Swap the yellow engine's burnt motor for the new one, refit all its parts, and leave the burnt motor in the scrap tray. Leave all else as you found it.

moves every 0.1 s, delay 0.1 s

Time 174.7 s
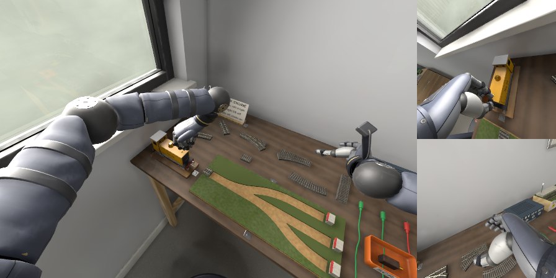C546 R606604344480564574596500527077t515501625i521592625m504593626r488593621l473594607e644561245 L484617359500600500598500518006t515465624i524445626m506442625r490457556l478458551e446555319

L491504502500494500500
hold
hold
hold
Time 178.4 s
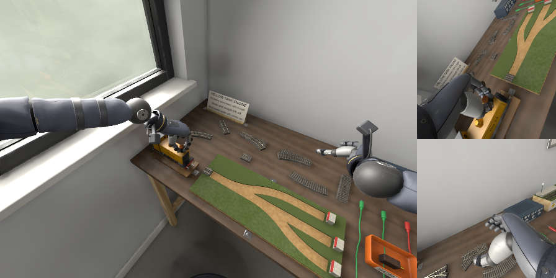C546 R606603344480564574596499527077t515501625i521592625m504593626r488593621l473594607e644561245 L480621359498600501407499463006t516465624i524446625m506443625r490457556l478458551e401545304

L499500504499539499500e516540509
L499500503499547500500e531527517
L500500503499552500500t498484494
L501500503499554499500
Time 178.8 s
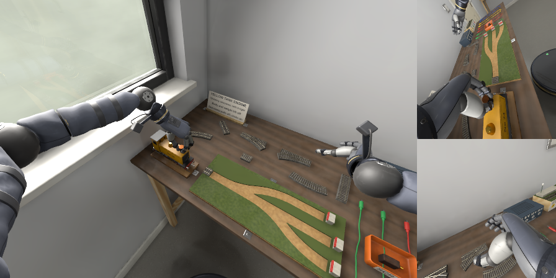C546 R606604344480564574596499526077t515501625i521592625m504593626r488593621l473594607e645561245 L480622360499600501404499527006t516464624i525445625m506442625r490457556l478458551e408562307

L501500502499554499500e557499523
L501500502499553500500t497486495m500508496
L501500502499538501500t499494498i499504499m500504498e545494512
L502499501499516501500t500501500i500499500m500501500
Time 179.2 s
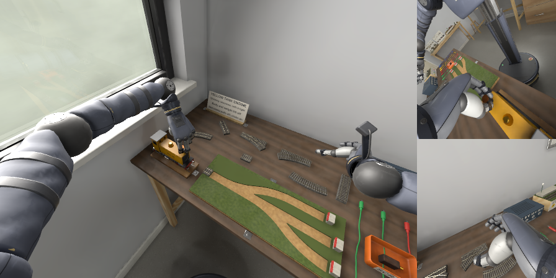C546 R606604344480564574596499526077t515501625i521592625m504593626r488593621l473594607e644561245 L480622360500600500452500588006t516464624i525445625m506442625r490457556l478458551e430562317

Lt500502500i500498500m500499500
Lt500503500i500497500m500497500
Lt500504500i500497500m500496500
Lt500505500i500493500m500494500r500502502l500501501
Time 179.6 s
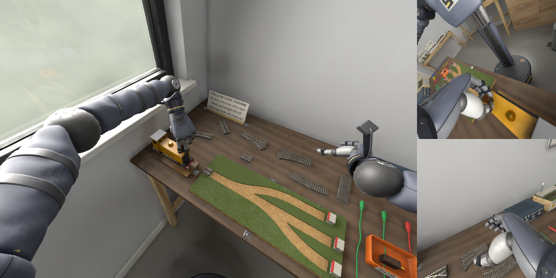C546 R606603344480564574596499527077t515501625i521592625m504593626r488593621l473594607e645561245 L480621360500600500458500591012t516467624i525441625m506439626r490457556l478458551e436561318

Lt499504500i499493500r500502506l501502505
Lm500498500r500500505l500501504
Li499498500r500501503l501502504
Li499500500r500500502l501501504
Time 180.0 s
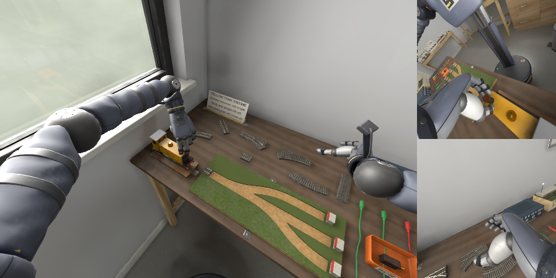C546 R606603344480564574596500527077t515501625i521592625m504593626r488593621l473594607e644561245 L480621360500600500458500591022t515471624i524434625m506434626r490459561l478460555e436561318

Lr500500503l501501504
Li500501500m501500500r500499503
Lr500500502
Lr500500502l500500501
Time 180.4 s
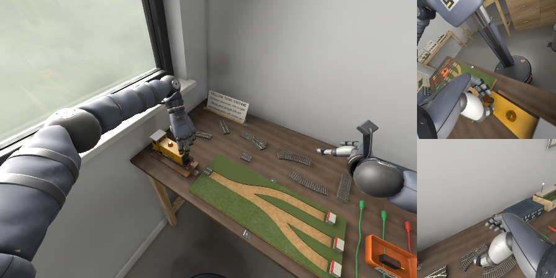C546 R606603344480564574596500527077t515501625i521592625m504593626r488593621l473594607e644561245 L480621360499600500458500591022t515471624i524435625m506435626r490459564l479461559e436561318

L499500500r500501501
L499500499r500501501
L500500498500499500500
L500500499500483500500
L499500500501461500500
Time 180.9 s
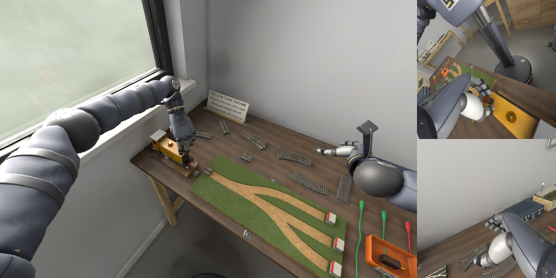C546 R605603344480564574596500527077t515501625i521592625m504593626r488593621l473594607e644561245 L480621359499600500454500589022t515471624i524435625m507435626r490460566l479461560e435561318

L499500500501449500500e446501483
L498500499500446499500
L499500499500447499500e450492477
L501499500500448499500
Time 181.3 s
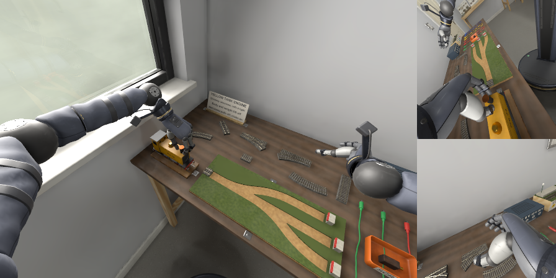C546 R606604344480564574596499527077t515501625i521592625m504593626r488593621l473594607e645561245 L480622359499600500406499533022t515471624i524435625m507435626r490460566l479461560e415562311

L502498500501453499500e467480481
L501499500501460499500
L499500500500465499500
L500500500500468500500
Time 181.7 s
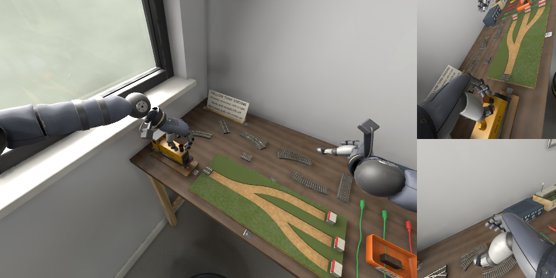C546 R605602344480564574596500527077t515501625i521592625m504593626r488593621l473594607e644560245 L480620360499600500406499467022t515471624i524435625m507435626r490460566l479461560e401553303

L500500499500470500500
L501499499500471500500e498488498
L501499499500472500500
L500501500500469500500
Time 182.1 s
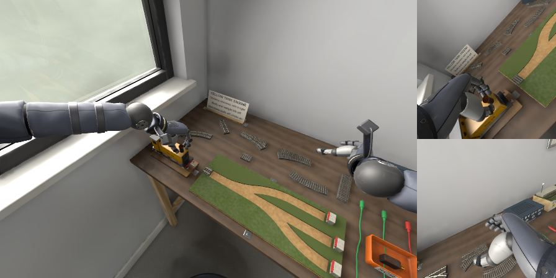C546 R606603344480564574596499526077t515501625i521592625m504593626r488593621l473594607e644561245 L480621359499600499429499429022t515471624i524435625m507435626r490460566l479461560e399546302

L499501501500465500500
L500499502501462500500
L501499501501456500500
L501500500500450500500e529509519
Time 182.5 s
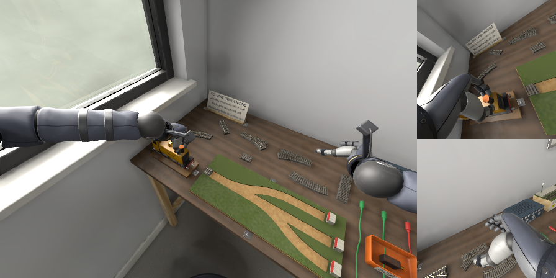C546 R606603344480564574596499526077t515501625i521592625m504593626r488593621l473594607e644561245 L480621359500600500477499403022t515471624i524435625m507435626r490460566l479461560e402548304

L501500500500447500500
L500500501500446501500e544507522
L500501500500445501500
L501500500500445501500e543510515
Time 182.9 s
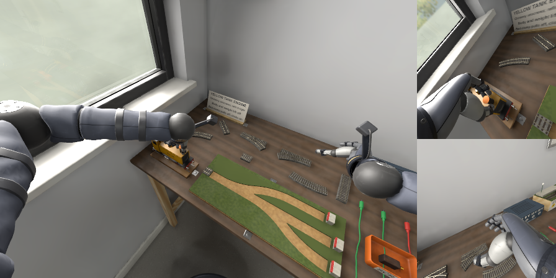C546 R606604344480564574596500526077t515501625i521592625m504593626r488593621l473594607e644561245 L480621360500600500554500416022t515471624i524435625m507435626r490460566l479461560e416552312

L500501499499446500500e545501513
L500500499499446500500t500499500i500502500m500502500e545489511
L500500499499446501500t500496500i500505500m500506500e540493507
L500499500500447501500e533504504
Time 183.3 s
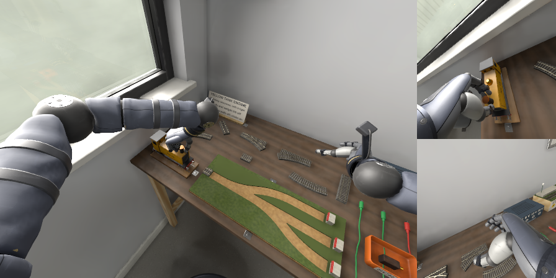C546 R606604344480564574596500526077t515501625i521592625m504593626r488593621l473594607e644561245 L480622360500600500599500484020t515471624i524436625m507436626r490460566l479461560e435553318

L500500500500463500500t500496500i500505500m500506500
L500500500500485500500t500496500i500505500m500506499
L499500499500497500500i500505500m500501499
L500500499500501500500t500501500i500506500
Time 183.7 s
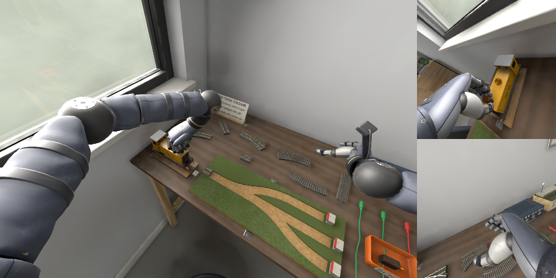C546 R606604344480564574596499526077t515501625i521592625m504593626r488593621l473594607e644561245 L480622359499600500596501528011t515467624i524442626m507441626r490460566l479461560e445555319

L500500500500517500500t500499500i500503500m499502500
L500500501500539500500t500492498i499503499m499505499r500500499l500500499
L500500500500551499500t501487496i498505497m499507497r500500497l501500497e474480497
L500500499500553499500t501484495i498506497m500508496
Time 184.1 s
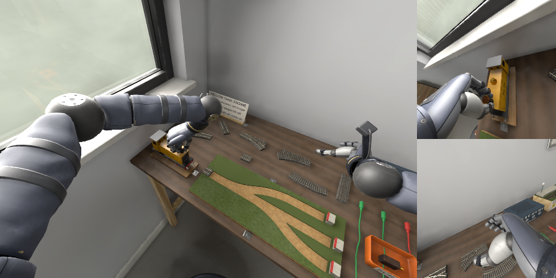C546 R605604344480564574596500527077t515501625i521592625m504593626r488593621l473594607e644561245 L480622360500600500599500489009t516467624i524444626m506442626r490460565l479461559e441553319

L499500500500553500500t501484495i498507497r500500497
L499499500500553500500t500484495i498508497m500508497r500500497l501500497e464486490
L499499500500554500500t500484494
L499500500500554500500r500500497e458488483
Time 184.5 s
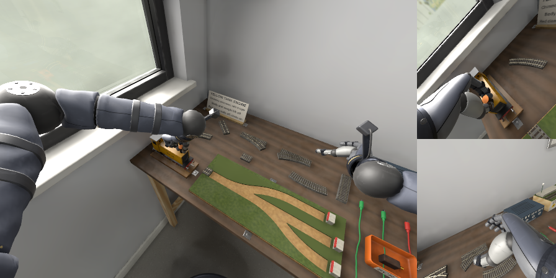C546 R605604344480564574596500527077t515501625i521592625m504593626r488593621l473594607e644561245 L480622359500600500559500420007t516466624i524444625m506443625r491460561l480461555e426545316

L499500500500553500500r499500497l500500498
L499499500500553499500e463495480
L499499501500549499500
L499500500500543499500t499485495r500499498l500499499e482491487
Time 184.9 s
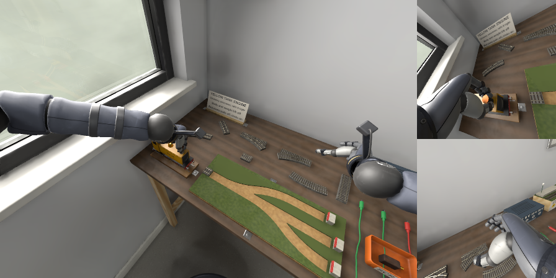C546 R606604344480564574596500527077t515501625i521592625m504593626r488593621l473594607e644561245 L480622359499600500482499402007t516465624i524444625m506443626r490460558l479461553e409541308

L499500500499538499500
L499500501500532500500
L499499501500526499500m499510496r500499499l500499499
L499499501500523499500e497504499
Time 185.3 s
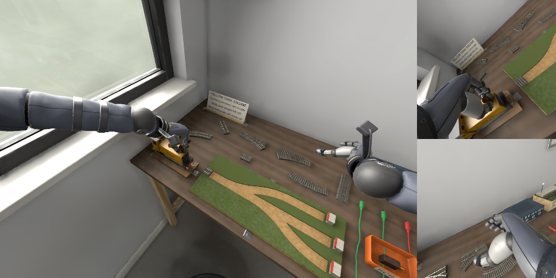C546 R605604344480564574596500527077t515501625i521592625m504593626r488593621l473594607e644561245 L480622359499600500433499426007t515465624i524444625m506442626r490459557l479460552e404536304

L500500502500522500500e492522499
L499499502500525500500m500508496r500498499l500499499e489536498
L499499501500529500500e492545499
L499500501500532500500e500546501
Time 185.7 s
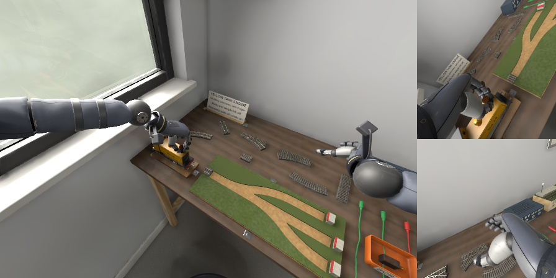C546 R606604344480564574596500527077t515501625i521592625m504593626r488593621l473594607e644561245 L480622359499600499411499455007t515466624i524444625m505443626r490458556l478459551e401544303

L499499501500536500500e509540505
L499500501500542500500
L499500501500549500500
L500500501500553500500
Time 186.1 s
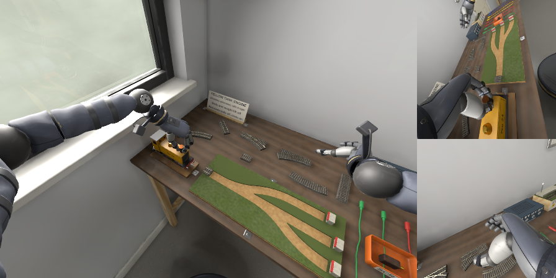C546 R606604344480564574596499527077t515501625i521592625m504593626r488593621l473594607e644561245 L480622359499600500401499513007t515465624i524444625m506443626r490457556l478458551e405561306

L500500501500554500500e552501524
L500500501499554500500e558494522
L501499501499550501500t499489496i499506498m500507497
L501499500500532501500t500496499i500502499m500502499
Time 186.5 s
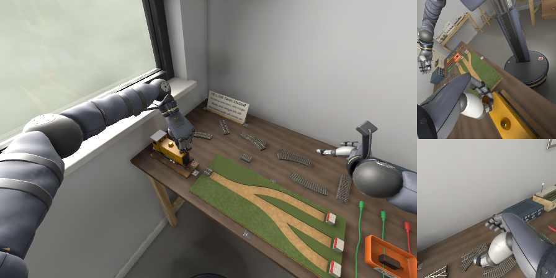C546 R606604344480564574596499526077t515501625i521592625m504593626r488593621l473594607e644561245 L480622359501600500441501581007t515465624i524444625m506443626r490457556l478458551e426563315

L500499500500512501500t500501500i500499500m500499500
L500499500t500502500i499498500m500497500
Lt499503500i499497500m500497500
Lt499504500i500496500m500496500
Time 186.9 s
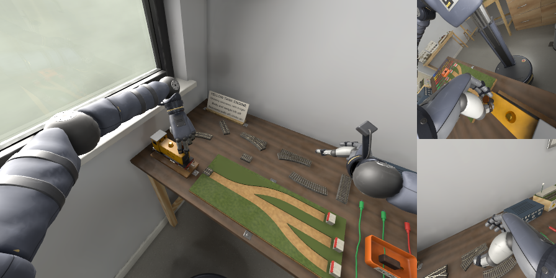C546 R606604344480564574596499526077t515501625i521592625m504593626r488593621l473594607e645561245 L480622359501600500458501591011t516468624i524442626m506441626r490457556l478458551e435562317

Lt499505500i500492500m500494500r500502504l500501504
Lt500503500i500494500l500501503
Lt500501500r500502507l501502506
Lm501499500l500500503
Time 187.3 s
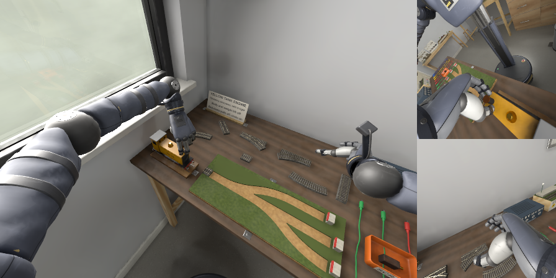C546 R605604344480564574596500527077t515501625i521592625m504593626r488593621l473594607e644561245 L480622359500600500458500591022t515472624i524435625m506435626r490459559l478459554e435562317

Ll500500503
Lr500500502l500500502
L499500500r500500502
hold
Lr500500502l500500501
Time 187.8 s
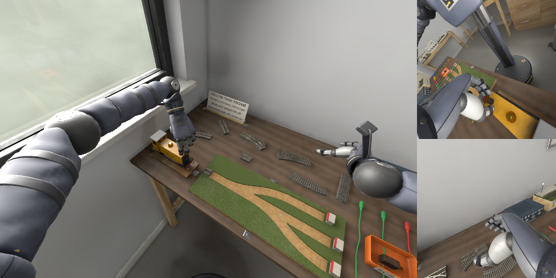C546 R606604344480564574596500527077t515501625i521592625m504593626r488593621l473594607e644561245 L480622359500600500458500591023t515472624i523434625m507435626r490460564l478460558e435562317

hold
Ll501501501
L500500500500488500500l501501501e487498497
L500500500500466500500
L499500499500451500500e447500484
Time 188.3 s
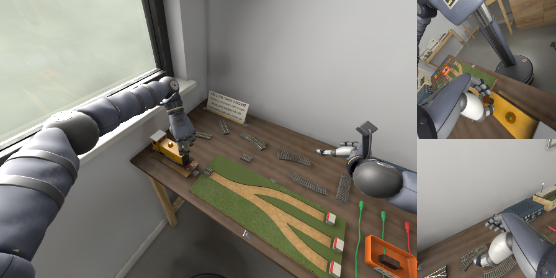C546 R605604344480564574596500527077t515501625i521592625m504593626r488593621l473594607e644561245 L480622359500600500451500587023t515472624i523434625m507435626r490460566l479461559e432562317

L498500499501446500500
L499499500501446500500e448496476
L501498500500447499500
L502498500501452499500e466481481
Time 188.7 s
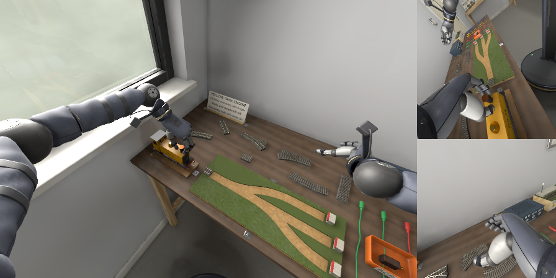C546 R606604344480564574596499527077t515501625i521592625m504593626r488593621l473594607e645561245 L480622360498600500404498527023t515472624i523434625m507435626r490460566l479461560e411561309

L501500499501460499500
L500499499500465499500e486477491
L500499500500467499500
L500500500500469500500
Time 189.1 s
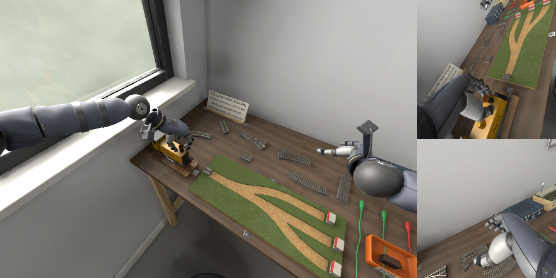C546 R606604344480564574596499527077t515501625i521592625m504593626r488593621l473594607e644561245 L479622359499600500407499464023t515472624i523434625m507435626r490460566l479461560e400552302

L500501499500471500500e500487499
L501500499500472500500e499499499
L500500500500470500500
L500499501500466500500
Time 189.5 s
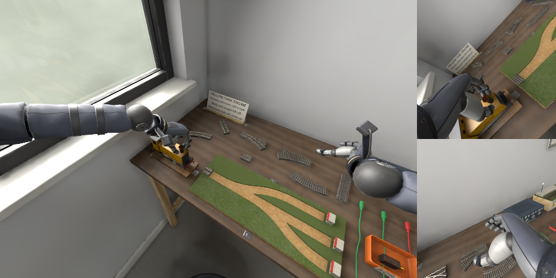C546 R605604344480564574596500527077t515501625i521592625m504593626r488593621l473594607e644561245 L479622359499600499432499427023t515472624i523434625m507435626r490460566l479461560e399546302

L500499501500462500500
L500500501501457500500
L501500500501451500500e527506518
L501500500500447500500
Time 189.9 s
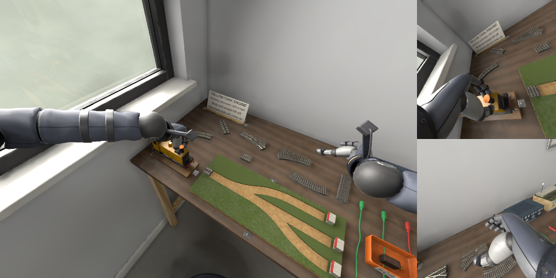C546 R606603344480564574596499527077t515501625i521592625m504593626r488593621l473594607e644561245 L479621359500600500483500402023t515472624i523434625m507435626r490460566l479461560e403550305

L501500501500446501500e542506522
L500500500500446501500
L500500500500446501500
L500502499499446500500e546504514
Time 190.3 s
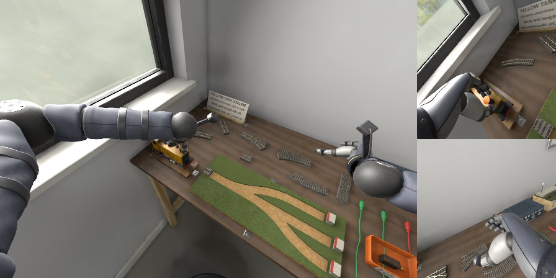C546 R606604344480564574596499526077t515501625i521592625m504593626r488593621l473594607e644561245 L479621360500600501560501420023t515472624i523434625m507435626r490460566l479461560e420554314

L500501499499446500500e546487512
L500499500499446500500t500495500i500505500m500506500e540492508
L501499500499446500500e535501505
L501500499500458500500i500506500m500506500
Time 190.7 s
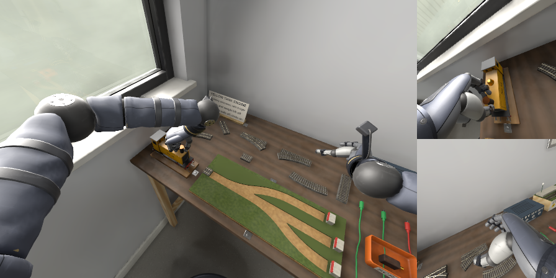C546 R605604344480564574596500526077t515501625i521592625m504593626r488593621l473594607e644561245 L479621360500600500599500490021t515471624i524435626m507436626r490460566l479461560e438553319

L500500500500481501500t500496500i500506500m500506500
L499500499500496500500t500496500i500506500m500506500
Lt500501500i500506500m500501499
L499500500500513500500t500496499i500502499m499503498
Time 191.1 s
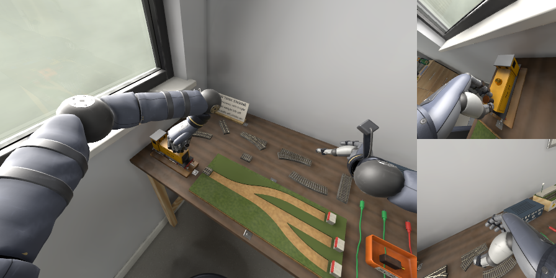C546 R605603344480564574596500527077t515501625i521592625m504593626r488593621l473594607e644560245 L480621359500600500596500528010t515468625i524442626m507442627r490460566l479461560e444554319

L500500501500535500500t501488496i499504498m499505497r500500498l500500499
L500500500500549500500t501484495i499504497m499507497r500500497l500500497
L499500500500553500500i499505498l501500497e470480495
L499499500500553500500t501485495i499506498m500508497r500500497
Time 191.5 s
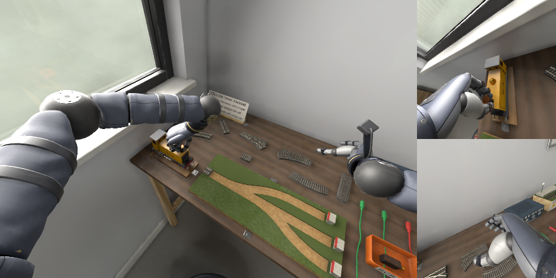C546 R605603344480564574596500527077t515501625i521592625m504593626r488593621l473594607e644560245 L480621359500600500599500483008t516466624i524444625m506443625r491460565l479461558e438550319

L499499500500553500500t501483495i498507498r499500497l501499497
L499499500500554500500t500482494m500509496e458486486
L499500500500554500500i498507497r500500497
L499500500500553500500r500499497l500500498e458491481
